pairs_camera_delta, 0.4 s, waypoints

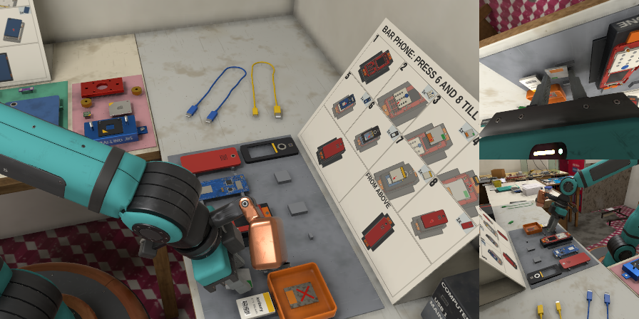R -1 183 714, 43 58 69, -21 -68 70, 35. Camera 649, 1 -72 -69

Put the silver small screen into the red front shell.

position x=+1 y=-26 z=-16 rotation rx=+0.5 ry=+1.4 rz=-2.1 grip=-6
